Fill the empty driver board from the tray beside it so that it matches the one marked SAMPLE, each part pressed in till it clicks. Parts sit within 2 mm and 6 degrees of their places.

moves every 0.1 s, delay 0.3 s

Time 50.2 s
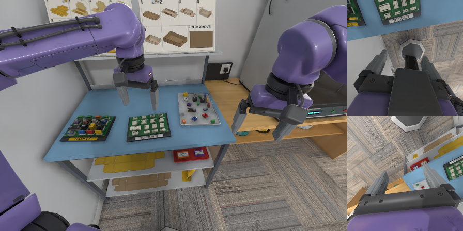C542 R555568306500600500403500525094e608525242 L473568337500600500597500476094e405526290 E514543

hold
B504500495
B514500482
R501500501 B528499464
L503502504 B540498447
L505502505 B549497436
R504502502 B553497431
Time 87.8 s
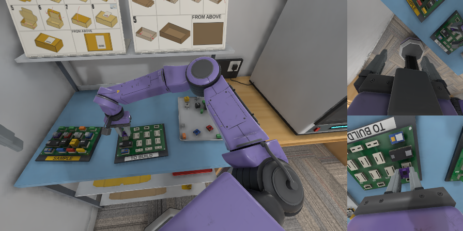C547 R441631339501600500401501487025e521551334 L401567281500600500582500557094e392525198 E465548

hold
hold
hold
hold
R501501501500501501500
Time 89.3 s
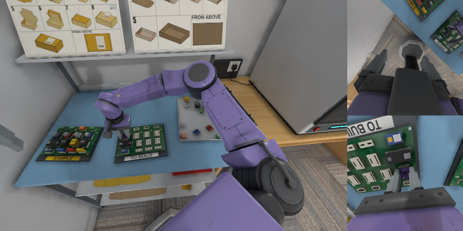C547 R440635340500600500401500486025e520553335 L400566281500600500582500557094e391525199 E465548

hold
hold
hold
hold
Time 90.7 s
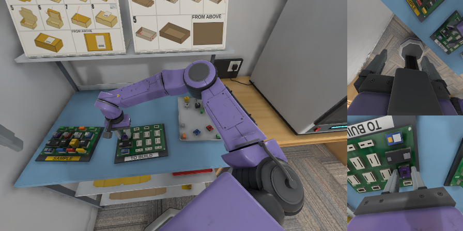C547 R441633339500600500401500486034e521552334 L401567281500600500582500557094e392525198 E465548

R544483506500512500500
R561494509500516500500
R568499510500518500500
R570501510500519500500
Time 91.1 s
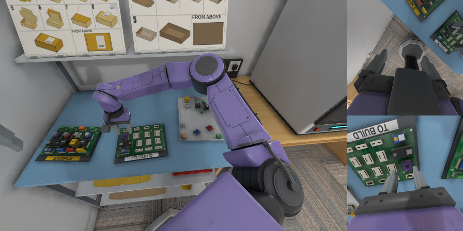C547 R447624340500600500400500492042e528547335 L401567281500600500582500557094e392525198 E465548

R570501509500519499500
R570502508499520499500
R570502509499520499500
R571502509499520499500
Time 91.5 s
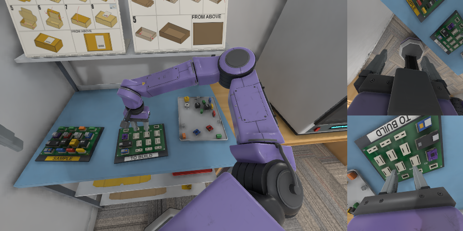C547 R468624343499600501401499512042e549545337 L401566281500600500582500557094e392525198 E465548

R571501510500519499500
R571501509500519499500
R571501509500519499500
R570502509500519499500
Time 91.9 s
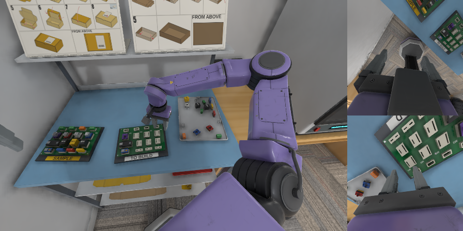C547 R491624346499600500405499533042e571548334 L401567281500600500582500557094e392525198 E465548

R570502509500519499500
R570502509500519499500
R569503508499519498500
R568505508499519498500e533586456
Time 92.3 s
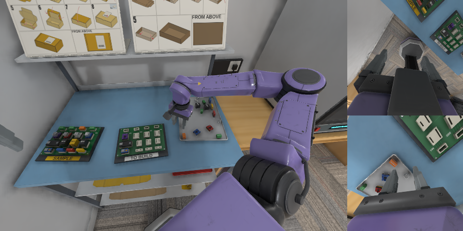C547 R513624349498600501414498552042e593559324 L401567281500600500582500557094e392525198 E465548

R567507508499520498500e524570454
R561511507499520498500
R551514505500521498500
R534515503500520498500
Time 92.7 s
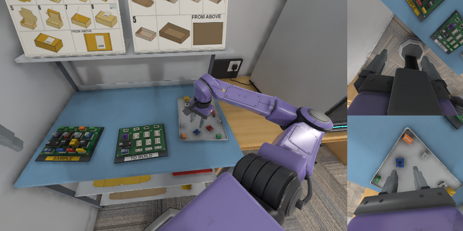C547 R534625352498600501426498568042e606586310 L401566281500600500582500557094e392525198 E465548

R520514502500519498500
R509510502500513498500
R504505501500508499500
hold
